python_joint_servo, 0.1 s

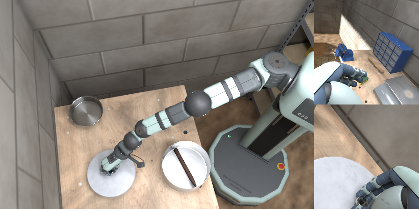R joints 93 29 -21 46 -18 1 19, 631 -547 39, 18 3 -98, 85 -51 14, 11, tips 12 25 104, 18 49 106, 3 50 105, -11 43 102. L joints 159 39 85 136 73 -3 80, 409 63 495, 49 -73 -48, -77 -62 16, 81, tips 13 10 103, 18 -89 104, 3 -89 105, -11 -90 102. Torso joints 836. Camera 794 -263 1320, -37 -21 -91, -54 84 3
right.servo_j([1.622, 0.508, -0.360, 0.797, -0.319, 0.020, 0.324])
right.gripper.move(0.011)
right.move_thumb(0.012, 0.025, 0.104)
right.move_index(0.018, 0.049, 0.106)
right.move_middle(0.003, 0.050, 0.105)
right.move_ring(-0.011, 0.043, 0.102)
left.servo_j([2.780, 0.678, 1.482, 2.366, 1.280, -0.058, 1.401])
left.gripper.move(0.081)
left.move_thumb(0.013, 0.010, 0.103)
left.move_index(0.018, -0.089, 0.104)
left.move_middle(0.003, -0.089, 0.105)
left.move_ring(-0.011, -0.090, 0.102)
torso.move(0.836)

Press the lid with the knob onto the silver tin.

right.servo_j([1.805, 0.471, -0.428, 1.001, -0.324, 0.054, 0.278])
right.gripper.move(0.000)
right.move_thumb(0.014, 0.044, 0.098)
right.move_index(0.017, 0.035, 0.101)
right.move_middle(0.004, 0.044, 0.102)
left.servo_j([2.783, 0.683, 1.484, 2.371, 1.282, -0.060, 1.403])
